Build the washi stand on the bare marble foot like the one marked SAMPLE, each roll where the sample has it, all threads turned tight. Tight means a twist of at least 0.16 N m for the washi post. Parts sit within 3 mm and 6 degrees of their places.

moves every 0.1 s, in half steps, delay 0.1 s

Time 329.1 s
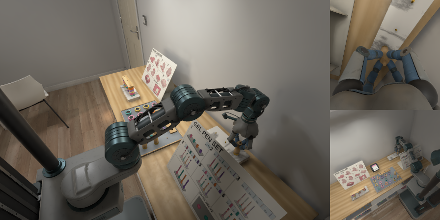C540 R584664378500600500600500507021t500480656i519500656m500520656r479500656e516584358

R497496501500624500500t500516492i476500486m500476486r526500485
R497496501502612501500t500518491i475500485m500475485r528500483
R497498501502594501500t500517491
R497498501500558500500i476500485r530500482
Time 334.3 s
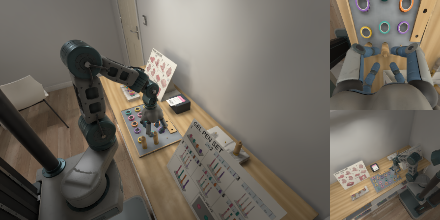C540 R480661401500600500595500467045t500468657i533500657m500532657r467500657e438547367

R500568500t500501501i499500501m500500501r501500501
R500564500t500504499i495500499m500494498r505500499e539518541
R498554499t500498501i502500501m500502501r498500501e528520536
R498534499t500499501m500502501e517516523
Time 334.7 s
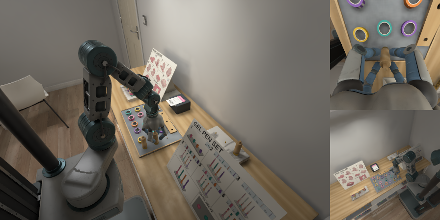C540 R480675401500600500595500468038t500471657i529500657m500528656r472500656e447550375

R500518500t500504501i496500501m500497501r503500501
R503506499500500500500t500503500i499500500m500499500r501500500
Rt500508497i489500496m500489496r511500496
Rt500506500i495500500m500496500r504500500
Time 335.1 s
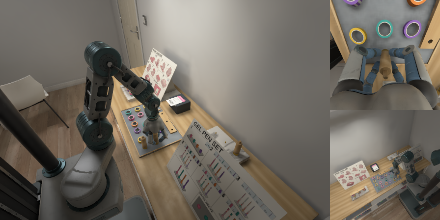C540 R480678401500600500595500468035t500473658i527500657m500527657r473500657e449552378

Rt500504500i497500501
Rt500497501i505500502m500500502r500500502
R498500499m500498501r502500501
Rm500496500r504500500
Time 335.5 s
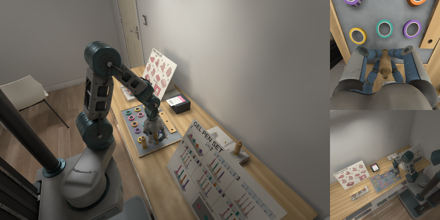C540 R480678401500600500595500468028t500476657i525500658m500523657r477500657e449552378

Rt500501499i497500499m500499499r501500499
Rt500509497i486500495m500489495r510500495
Rt500515493i476500489m500480489r519500489
Rt500517492i474500486m500476486r523500487
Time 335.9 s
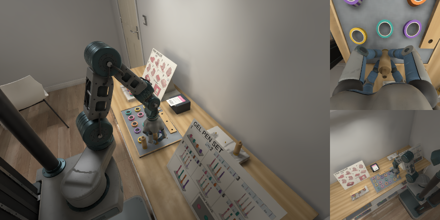C540 R480678401500600500595500467025t500476656i524500657m500520656r480500656e449552378

R500496500i476500487
R500488500t500515493m500478487
R503468499
R506442501500498500500r520500489
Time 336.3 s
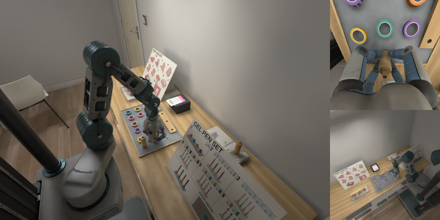C540 R480677401500600500595500468021t500478656i522500656m500518656r482500655e449552378

R521424503500490500500
R542422508500480500500
R569438512500468500500
R592464516499458502500
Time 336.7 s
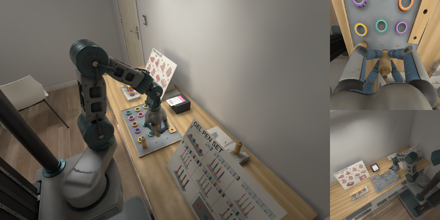C540 R486662402501600500597500477021t500478656i522500656m500518656r482500655e442548371

R607486518499452502500
R613496516500448500500
R612498513501448498500
R613500512501448498500
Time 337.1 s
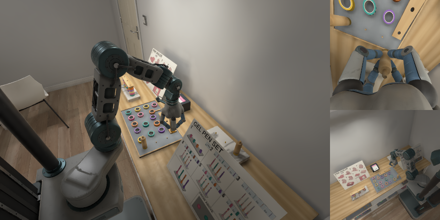C540 R507659406500600500599501512021t500478656i522500656m500518656r482500655e457551373

R615500508501448498500
R614500505500448500500
R613500500500448500500
R613500496501448498500
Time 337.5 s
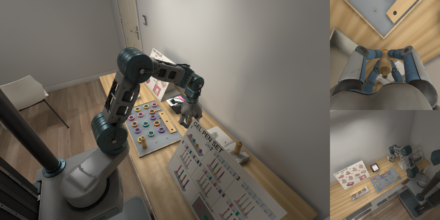C540 R531659407499600499588501547021t500478656i522500656m500518656r482500655e475557375

R613500491501448498500
R613500484501448498500
R611500476501448498500
R608498468503448499500
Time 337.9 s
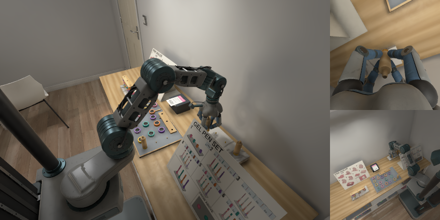C540 R554659405499600499565501576021t500478656i522500656m500518656r482500655e493567374

R597498463503452499500
R580500461501458498500
R556500467501468498500
R531498478501482498500
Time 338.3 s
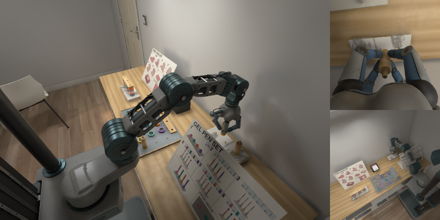C540 R573659397499600500537501593021t500478656i522500656m500518656r482500655e508578369

R515498490501492498500
hold
hold
hold
hold
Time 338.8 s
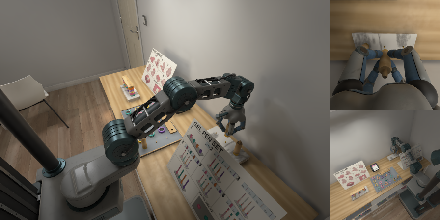C540 R576659395499600500531500595021t500478656i522500656m500518656r482500655e511581367

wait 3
R499500497
R499504497
R500508496
R500512496
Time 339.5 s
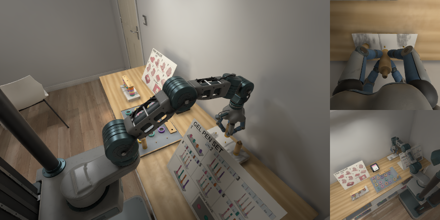C540 R576660395500600500531500595021t500478656i522500656m500518656r482500655e511581367

R500520496
R499530497
R500538500
R499540502
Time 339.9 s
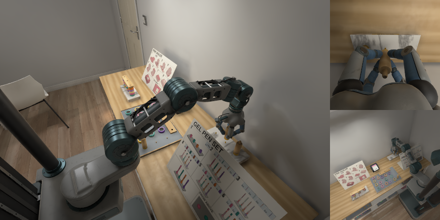C540 R576665394500600500531500595021t500478656i522500656m500518656r482500655e511582367

R500534500i475500487m500479488r519500490
R500526500
R500518500
R500510500
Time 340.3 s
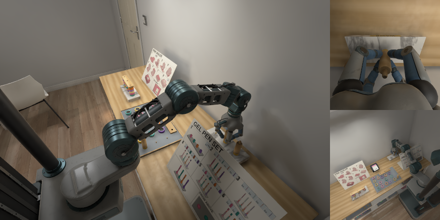C540 R576671394499600500531500595021t500478656i522500656m500518656r482500655e512585367

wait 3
R498500499
R498502499
R498504499
R498504499t500511494i481500490m500484491r515500492
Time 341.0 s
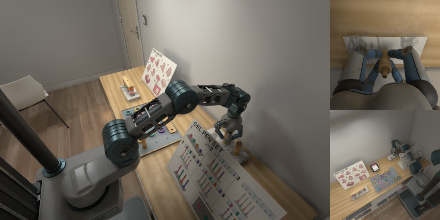C540 R575672394500600500531500595021t500478656i522500656m500518656r482500655e512585367

Rt500504498i494500497m500494497r505500497
Rt500499500i501500500m500501500r499500500
Rt500497500i503500500m500503500r497500500
Rt500495500i505500500m500504500r495500500
R498496499t500490501i509500500m500511500r489500500
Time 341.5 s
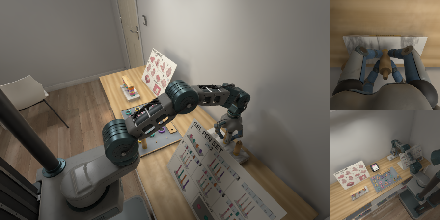C540 R576673394500600500531500595025t500477656i524500657m500521656r480500656e513585367

R498484499t500493501i507500500m500512500r489500501
R500464500t500495502i505500501m500509501
R500452500m500504501r496500501
R500458500m500500501
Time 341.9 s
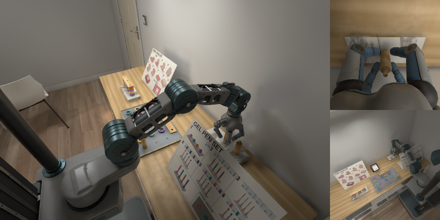C540 R575670394500600500531500595045t500468657i532500657m500532657r469500656e512583367

R500474500t500506500i495500500m500495500r504500501
R500488500t500513500i488500500m500488500r510500501
R502496501500502500500t500513500i488500500m500488500r511500501
R500500500500504500500t500506500i489500500m500488500r512500500
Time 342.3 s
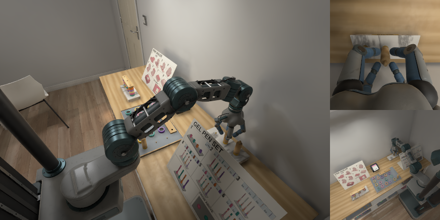C540 R575663394500600500531500595037t500473658i528500657m500529657r471500658e511581366

R500502500500510500500t500503500i498500500m500495500r506500500
R500502500500532500500t500505498i495500498m500496498r504500498
R500502500500560500500t500512494i485500492m500486492r513500492e493508512
R500502500500590500500t500518491i475500486m500476486r523500487
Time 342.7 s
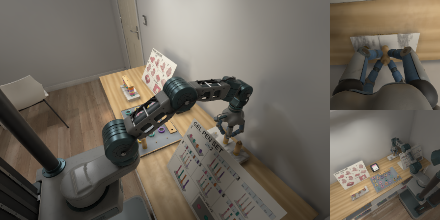C540 R575663394500600500537500593024t500479658i523500658m500522658r479500658e511581367

R499500502500612500500t500519490i472500484m500473484r525500485
R502500501500622500500m500474485
R502500501500626500500r524500486
R502500501500626500500
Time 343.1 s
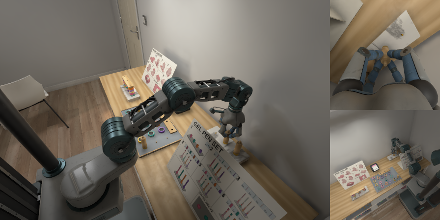C540 R575663394500600500592500540021t500481657i521500657m500521657r481500657e510583369

R502500501501626498500
R503498499501626498500
R503498499500622500500
R503498499500604500500
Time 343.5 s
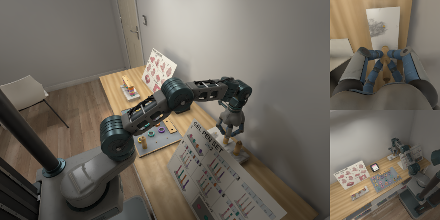C540 R575663394500600500588500453021t500481657i521500657m500521657r481500657e509584370

R503498499500580500500
R503498499501544498500
R503498499501516498500
hold
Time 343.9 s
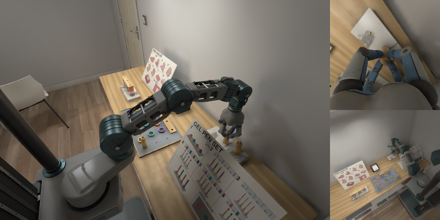C540 R575664395500600500549500413021t500481657i521500657m500521657r481500657e508585371

hold
R503498499500496500500t500514493i479500489m501480489r518500490
R503498499500490500500t500505498i493500497m500493497r506500497
R503498499500458500500t500499500i501500500m500501500r499500500e499506502
